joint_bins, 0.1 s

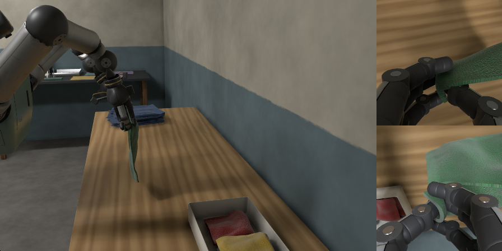R joints 137 21 -112 115 -69 23 94, 496 -69 312, 26 0 -96, 4 100 1, 0, tips 0 -6 145, 23 -3 144, 0 12 149, -23 -6 143. L joints 138 50 -113 138 -65 -2 -108, 497 159 311, 56 -17 -81, -29 -96 0, 0, tips 0 8 145, 23 5 143, 0 -9 149, -23 1 145. Torso joints 706. Base. Camera 482 -1301 674, 18 94 -29, 98 -19 0

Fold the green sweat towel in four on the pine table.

125 127 126 129 130 125 129 0 128 128 128 128 128 128 128 128 128 128 128 128 125 126 126 129 129 123 130 0 128 128 128 128 128 128 128 128 128 128 128 128 128 128 128 128
